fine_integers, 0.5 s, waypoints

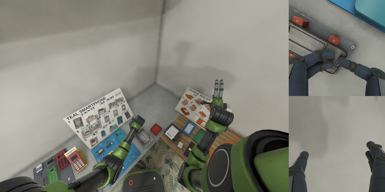R 500 -538 1274, 87 -46 20, -3 34 94, 126, tips 0 -75 146, 12 74 147, -12 74 147. L 504 11 784, -8 -13 -99, 52 84 -15, 6, tips 0 11 127, 12 -12 131, -12 -12 130. Base. Camera 110 -11 1707, 67 -9 -73, -13 -99 0
49953,-53831,127409,10854,8923,6613,12610,0,-7492,14556,1152,7374,14669,-1152,7374,14669,50385,1117,78443,-8528,-29725,2302,628,0,1125,12742,1151,-1230,13075,-1151,-1196,13017,0,0,0

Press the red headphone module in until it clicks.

50115,-53939,127316,10857,8936,6605,12610,0,-7483,14560,1151,7361,14675,-1152,7361,14675,48056,2336,80344,-8673,-29699,2030,937,0,1443,13052,1152,-1130,13075,-1152,-1206,13011,6,-11,-1
